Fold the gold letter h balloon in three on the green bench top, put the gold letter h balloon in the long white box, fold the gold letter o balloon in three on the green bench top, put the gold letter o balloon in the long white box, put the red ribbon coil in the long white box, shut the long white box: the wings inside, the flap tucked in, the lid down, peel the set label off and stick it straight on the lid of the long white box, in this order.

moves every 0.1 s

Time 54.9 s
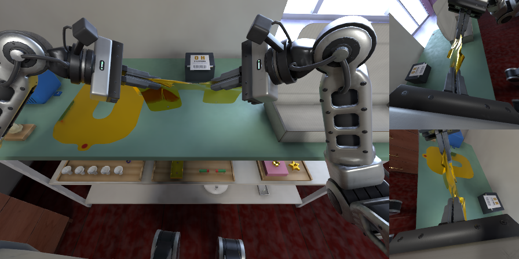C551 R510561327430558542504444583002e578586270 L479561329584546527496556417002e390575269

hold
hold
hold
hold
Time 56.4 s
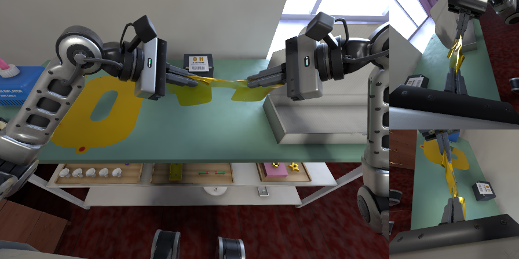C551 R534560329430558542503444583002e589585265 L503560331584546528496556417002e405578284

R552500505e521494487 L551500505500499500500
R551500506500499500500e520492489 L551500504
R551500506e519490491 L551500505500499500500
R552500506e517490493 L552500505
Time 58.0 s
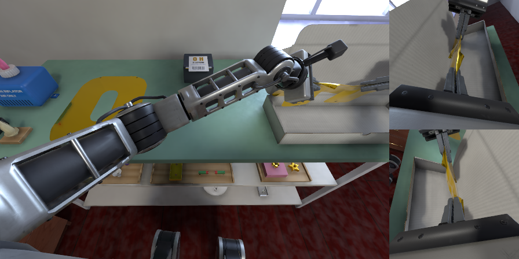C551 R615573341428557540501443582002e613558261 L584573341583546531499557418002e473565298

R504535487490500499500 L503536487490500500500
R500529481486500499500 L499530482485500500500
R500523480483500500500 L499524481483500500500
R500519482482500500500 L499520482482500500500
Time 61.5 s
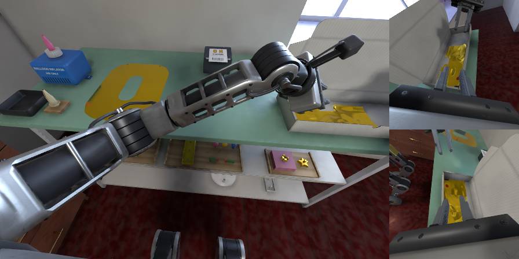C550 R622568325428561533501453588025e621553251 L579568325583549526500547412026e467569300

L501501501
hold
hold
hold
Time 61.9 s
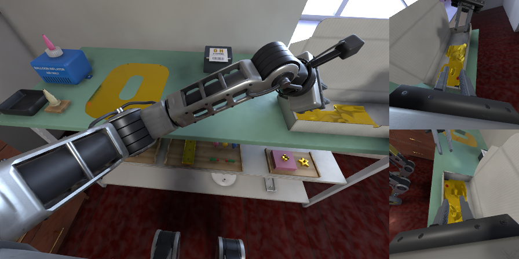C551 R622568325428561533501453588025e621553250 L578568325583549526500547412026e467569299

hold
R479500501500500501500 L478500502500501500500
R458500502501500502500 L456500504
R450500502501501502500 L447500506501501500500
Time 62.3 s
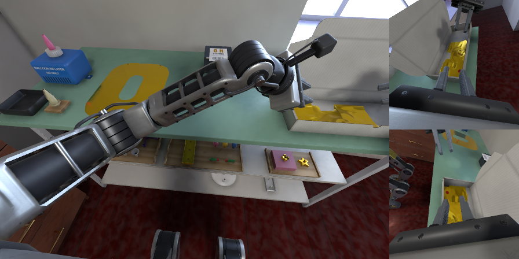C551 R610568326428560534502453588025e621557246 L566568327584549525499547412026e459571301

R451500502501501502500 L449500505501502500500
R451500502500500503500 L449501505500502501500
R451499502500500503500 L449501505500502501500
R451499502501501503500 L449501505
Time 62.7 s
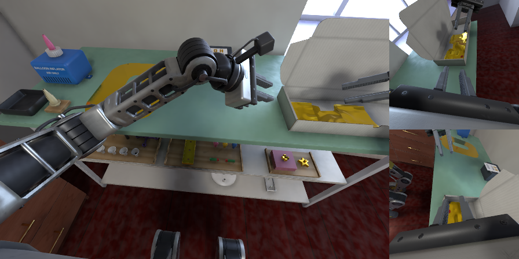C551 R591568327426558535504452588025e620562241 L546568329584549524496548412026e438573301

R451500502 L449500505500502500500
R452500502501500502500 L448500505501503500500
R452500502501500503500 L448500505
R451500502501501503500e490514509 L449500505500502501500e458497482
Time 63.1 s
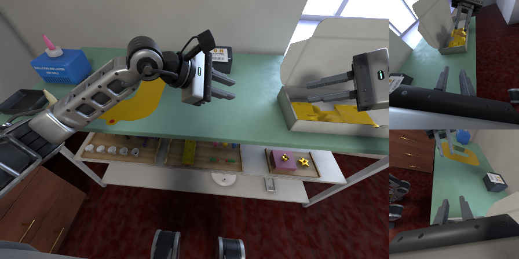C551 R567568328424554536507451587025e618566242 L521568332584549522494549413026e417572296

R452500502501501502500 L449500505500502501500
R453501502501500502500 L449501505
R454500501501500502500 L449501506500501500500
R459502500501501502500 L451503507499500500500
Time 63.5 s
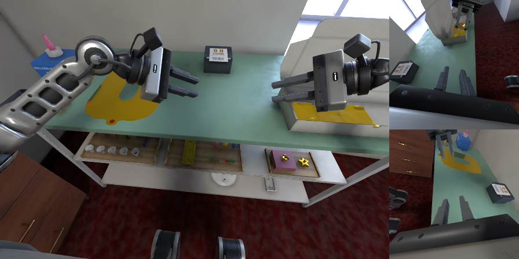C551 R548568329423552537508450586025e613572248 L501568334585549520492549413026e399570286

R466504499502501502503 L453505509497498500503
R474506497503501501500 L455508511495495499500
R481509494503501500503 L456511514493493499503
R490512492503501499500 L457514516492490498500
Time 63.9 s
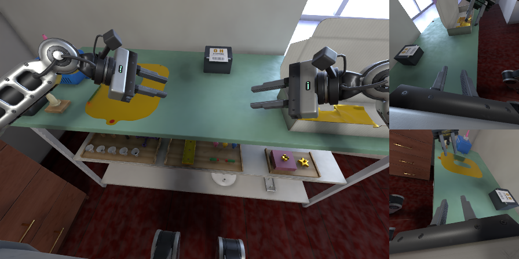C551 R535572327423549541510447584031e610576249 L478572340583550523500542409032e388566276

R496513492504501498503 L459517517490488498503
R499514491504501498500 L460519517489488498500
R501515490504500498503 L460518518489487498503
R501515490505500498500 L460518518489487498500
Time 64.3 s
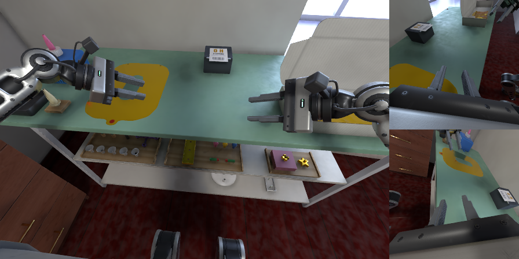C551 R535578323425549545509441580037e611577243 L460580348580552531520526405038e383564270

R501515490505501498503 L460519518488487498503
R501515490504501498500 L460519518488486498500
R501515490504501498503 L460518518489486498503
R501515490504501498500 L460518518489487498500
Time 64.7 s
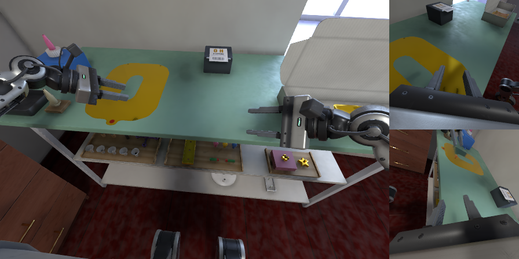C551 R535585319428548549509435576043e612578234 L442588357575555537540508409044e381562267

R501513491504501498500 L463518517490488498500
R500508495 L477511510494492499500
R500503498
hold
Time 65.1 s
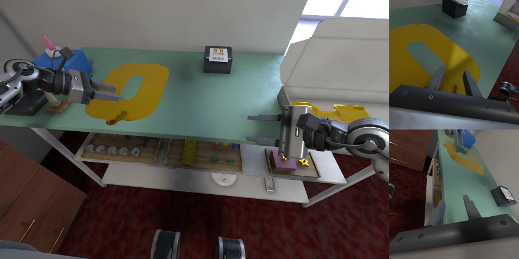C551 R535588317429548551509433574043e613578230 L434592360572557540548500412044e381562268

hold
L499517500
L497532500
L498529500
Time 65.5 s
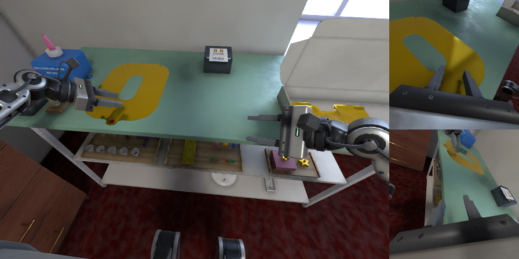C551 R535587317429548551509433574043e613578230 L433601360572557539548500412044e382565267

L500518500
L500509499
hold
hold
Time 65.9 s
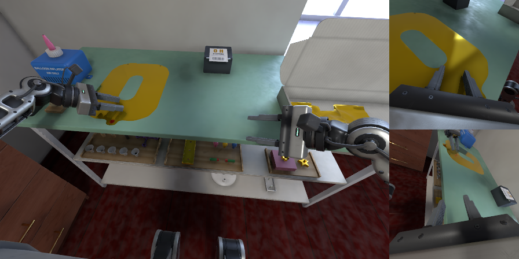C550 R535587317429548551509433574043e613578230 L433604360572557540548500413044e383567267

L504502486
L510502473
L519502473
L527502480
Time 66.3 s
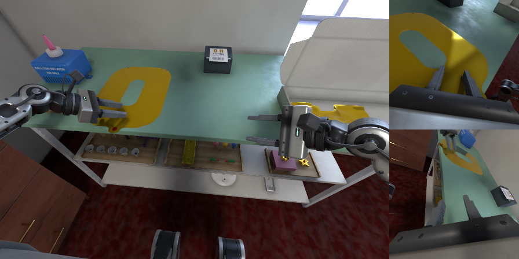C550 R535587317429548551509433574043e613578230 L438604352572557540549500413044e379564261

L534502486
L538502488
L539502489
L539502489
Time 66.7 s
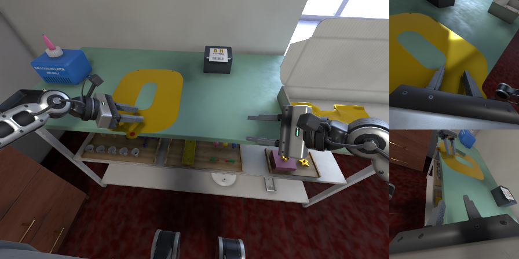C550 R535587317429548551509433574043e613578230 L455604346572557540548500413044e380565262

L539502489
L539502489
L539502489
L538502489
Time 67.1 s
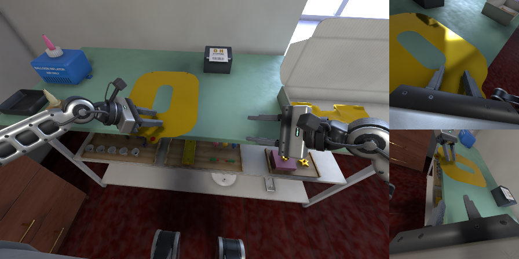C550 R535587317429548551509433574043e613578230 L472604342572557540548500412044e383569265

L538502489
L539502490
L539502490
L538502489
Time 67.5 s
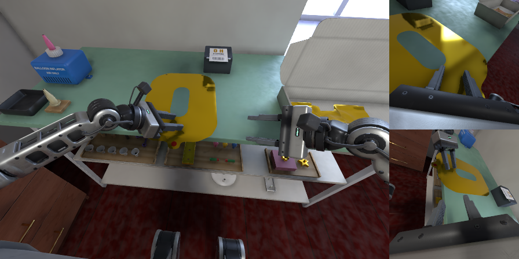C551 R535587317429548551509433574043e613578230 L488604337572557540548500412044e391577270

L538502489
L536502490
L523502494
hold
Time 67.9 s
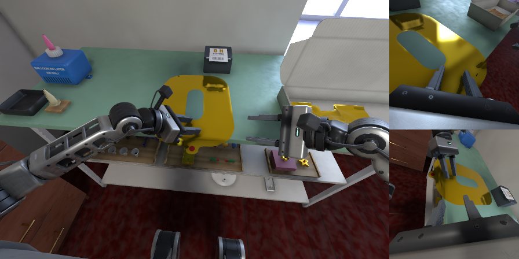C550 R535587317429548551509433574043e613578230 L500604334572557540548500412044e401584273

hold
hold
L500495500
R499500500500500500497 L498487499501502501497
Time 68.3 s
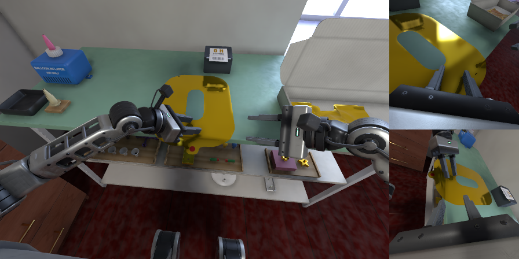C551 R535587317429548551509433574043e613578230 L500602333572557539548500412043e401584273

R497501502 L491485498506505502500
R495501503500499500500 L483490495511508504500
R494501504 L479492495514510504500
R493502504500499500497 L479493494514510504497
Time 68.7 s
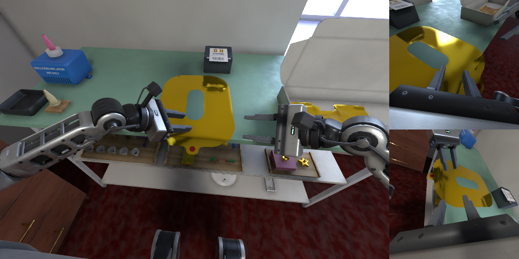C551 R533588318428548551508433574037e611580232 L493597332574554540536518409038e393578271

R494502504500499500500 L479493494514510504500
R494501503500499500500 L479493495514510505500
R493501503500499500500 L480493495514510505500
R494501504500499500496 L480493494514511504495
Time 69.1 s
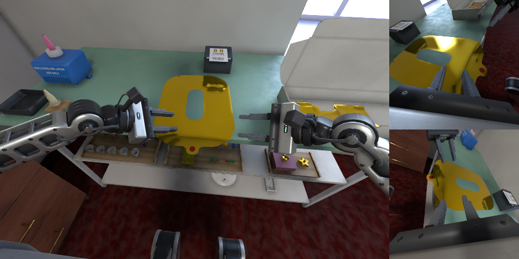C551 R530588320427548549507433574033e609582235 L483594329577551540520540411033e383568267

R494502504500499500500 L479493493514511504500
R494502503500498500497 L479493494514510504500
R494502502501498500500 L480495493514510504500
R495504500503499499500 L482496492515509504500
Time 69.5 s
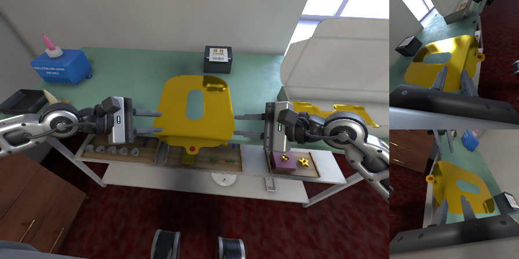C551 R527589321426547548505432573030e607583237 L474591326580547538504560420033e376556261

R497507495505500499500 L484500489515507503500
R499509491508500500507e500505481 L487504487515506502505
R501509489509500500500e501503478 L491506487514504501500
R502509489509500499500e502500479 L494508488511502501500
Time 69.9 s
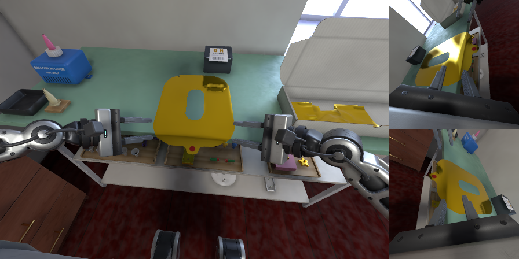C551 R527593317427542553504424565037e607585231 L469593321582540542497575434038e372549254

R502508489509500500500 L496508488510501501500
R502509489508500500506 L497508488510501500506
R502509488509500499500 L497510488510501500500e501517478
R502510487510500499500 L496511488510500500500e504522472
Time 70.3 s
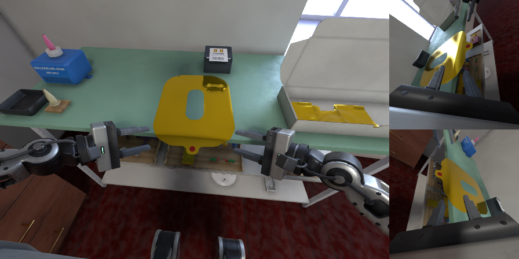C551 R528597312427535559503416554043e609583222 L467597316582533547497584446044e371552246

R502511487510499500500 L497511488510500500500
R496515490512499500500 L501515489513500499500
R488521493515500500500 L509521493516500499500e532559455
R489517496512501500500 L509517496512500500500e530546468
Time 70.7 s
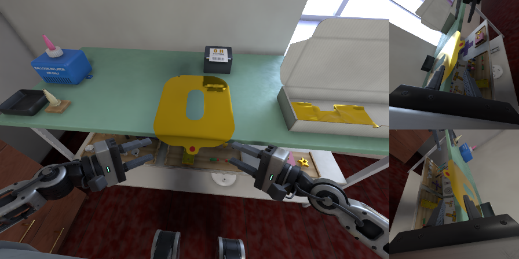C550 R525605308427523564503407536043e609582216 L469604312582522553498593464044e380571229

L505507498e514518487
hold
hold
hold
Le503504497
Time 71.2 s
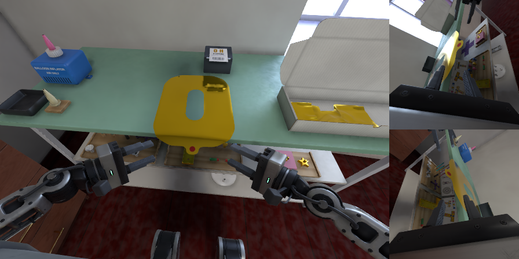C551 R525605308427522565503406534043e609583216 L469605311582521553498594466044e383576226

R500500500 Le510510491
L500500500e515514487
Le518516486
Le520517486
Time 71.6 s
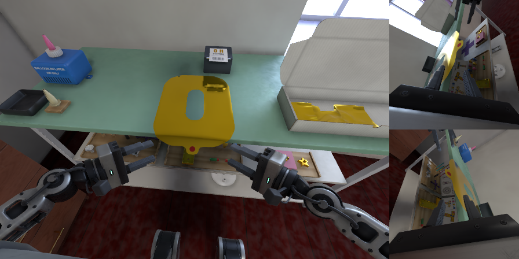C551 R525605308427522565503406534043e609583216 L469605311582521553498594466044e389582220

Le519515488
hold
hold
hold
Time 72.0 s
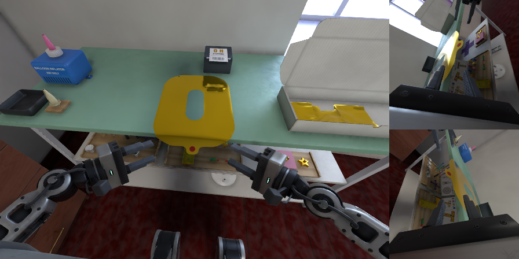C551 R525605308427522565502406534043e609583216 L469605311582521553498594466044e394586217

R492500506 L508500506
R484500513 L516500512
R482501516 L518500514
R483500515 L517500514
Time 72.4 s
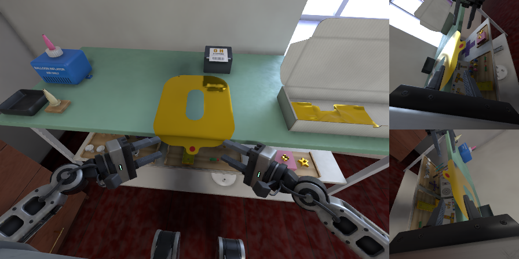C551 R519605313427522565503406534043e601590218 L475605315582521553498594466044e394588224

R483500515500501499500 L518500514500501500500
R484500514 L517500512
R490500508 L510500507
hold
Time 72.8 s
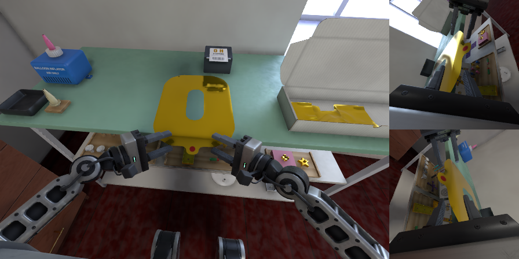C551 R513605318428522566502406534043e592597222 L482605320583521552498594466044e397591231

R500500500
R500500500500500501486 L500500500500500500486
R500499500
L500499500
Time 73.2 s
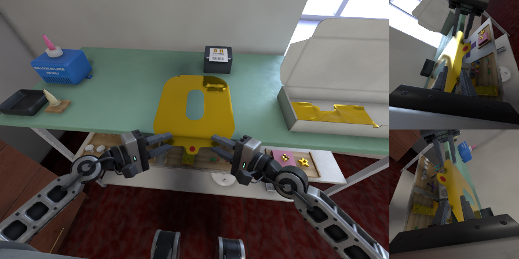C551 R513605318428522565503406534029e592597222 L482605320583521552497594466030e397591231

hold
hold
R500500500500500499485 L500500500500500500485
hold
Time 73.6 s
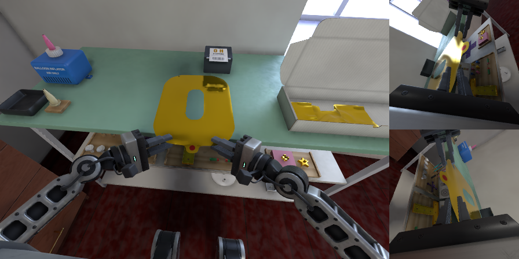C551 R513605318428522565503406534016e592597222 L482605320583521552497594466017e397591231

R500499500 L500499500
hold
R500499500500500501485 L500499500500500500485
hold
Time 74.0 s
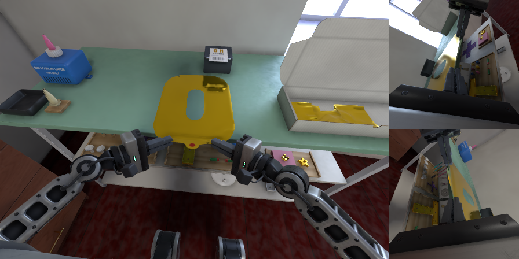C551 R513605318428522565503406534001e592597222 L482605320583521552498594466002e396591232

R500499500 L500499500
hold
hold
hold
